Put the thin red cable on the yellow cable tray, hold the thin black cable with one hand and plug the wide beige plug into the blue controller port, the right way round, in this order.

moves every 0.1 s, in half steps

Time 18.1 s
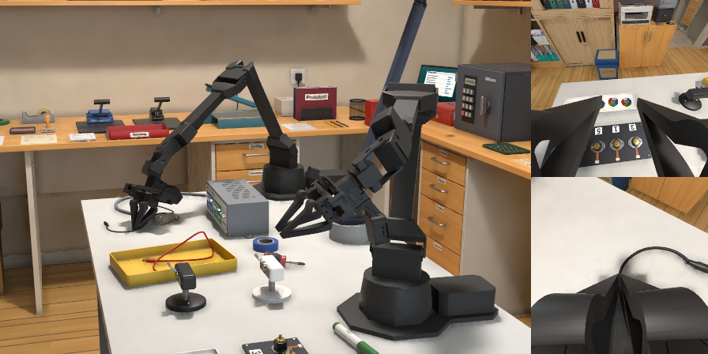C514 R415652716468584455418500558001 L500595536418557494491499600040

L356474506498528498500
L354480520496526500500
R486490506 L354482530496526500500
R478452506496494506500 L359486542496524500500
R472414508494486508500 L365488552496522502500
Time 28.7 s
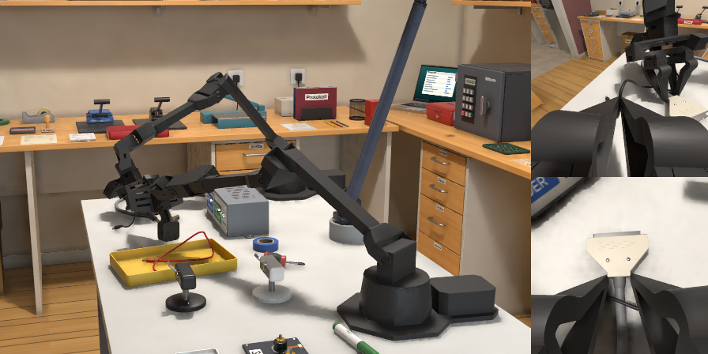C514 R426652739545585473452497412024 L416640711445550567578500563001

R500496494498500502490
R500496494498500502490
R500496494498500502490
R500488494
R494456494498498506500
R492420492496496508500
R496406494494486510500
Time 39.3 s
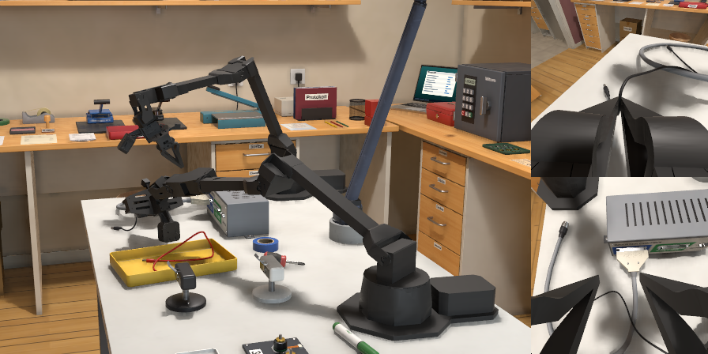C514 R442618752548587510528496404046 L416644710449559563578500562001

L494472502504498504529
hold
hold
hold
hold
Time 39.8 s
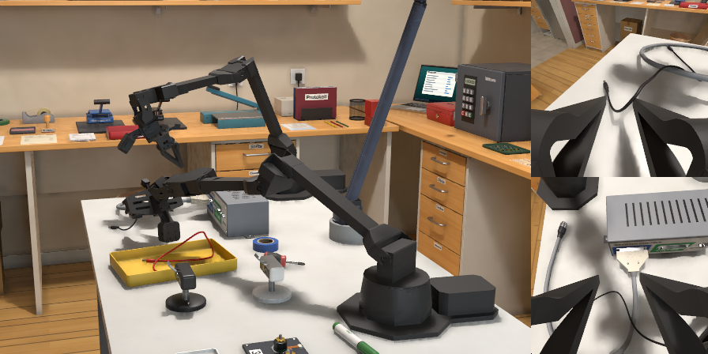C514 R442618752548587510528496404046 L416644710449559563578500563030

hold
R496472500
hold
L496456500504500506500
L498424496504500508500
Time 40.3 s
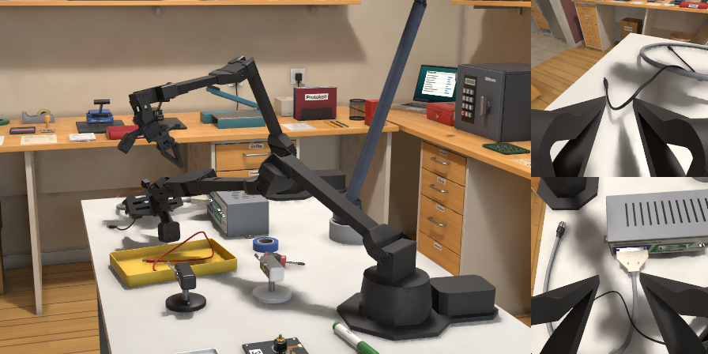C514 R442618752548587510528496404046 L417645710450559563578500563030

L504390488
L508350476506500512500
L515334464508500512500
L523348454
L527372454
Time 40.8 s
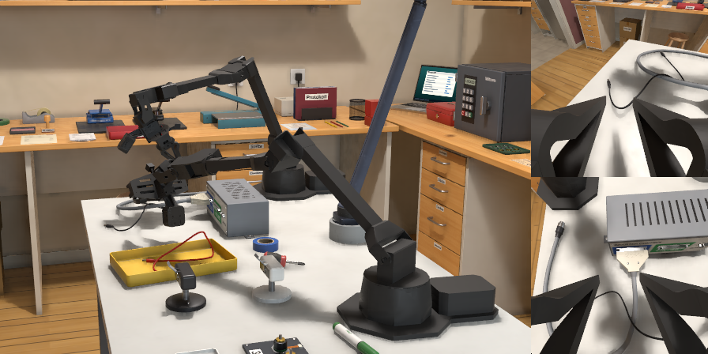C514 R442618752548587510528496404046 L421631704450559563578501562030

L525386460
L520400472
hold
hold
hold
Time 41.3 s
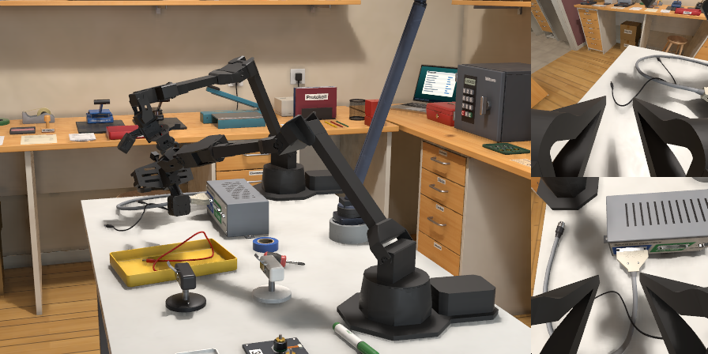C514 R442618752548587510528496404046 L424625700450559563578500562030

hold
hold
hold
hold
hold
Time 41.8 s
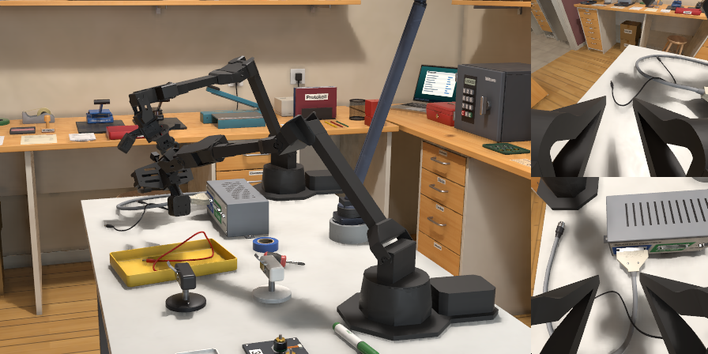C514 R442618752548587510528496404046 L425625700450559563578500562030

hold
hold
hold
hold
hold
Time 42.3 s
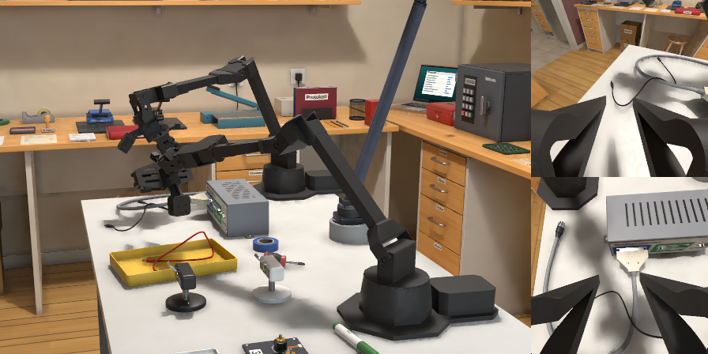C514 R442618752548587510528496404046 L425625700450559563578500562030

hold
hold
hold
hold
hold
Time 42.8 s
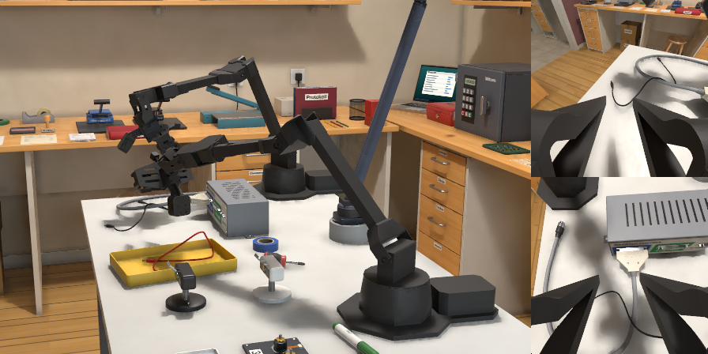C514 R442618752548587510528496404046 L425625700450559563578500562030

hold
L496438498
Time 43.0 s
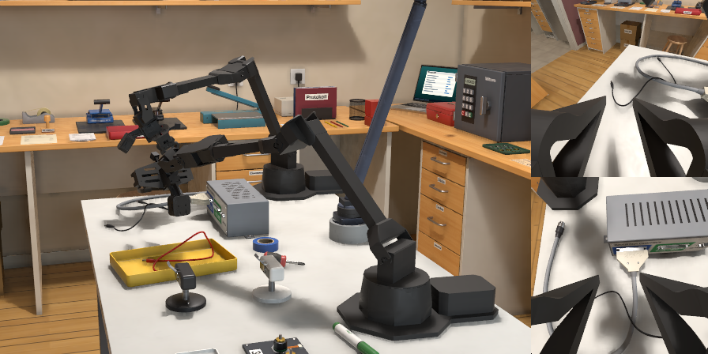C514 R442618752548587510528496404046 L425625700450559563578500562030

done
